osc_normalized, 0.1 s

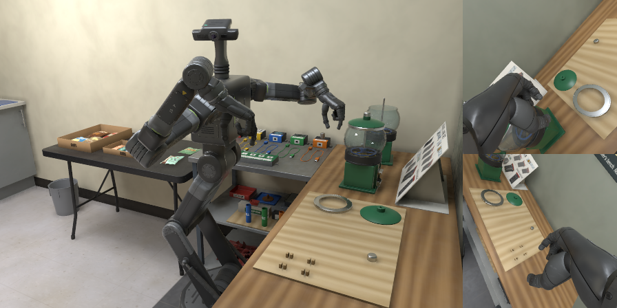R 261 -508 404, 0 0 -100, 88 48 0, 36, tips 15 12 125, 15 81 126, 6 44 74, -10 41 66, -21 39 60. L 440 96 307, 9 -4 -100, -92 39 -10, 20, tips 15 -22 124, 16 -71 125, 6 -44 75, -10 -40 66, -21 -39 59. Base. Camera 617 -1427 718, -36 87 -33, 93 38 -2

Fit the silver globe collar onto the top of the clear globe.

[0.000, 0.000, 0.000, 0.000, 0.000, 0.000, 0.26, 0.000, 0.000, 0.000, 0.000, 0.000, 0.000, 0.000, 0.000, 0.000, 0.000, 0.000, 0.000, 0.000, 0.000, 0.000, -0.020, -0.077, -0.128, 0.004, 0.013, -0.054, 0.58, 0.000, 0.000, 0.000, 0.000, 0.000, 0.000, 0.000, 0.000, 0.000, 0.000, 0.000, 0.000, 0.000, 0.000, 0.000, 0.000, 0.000, 0.000]
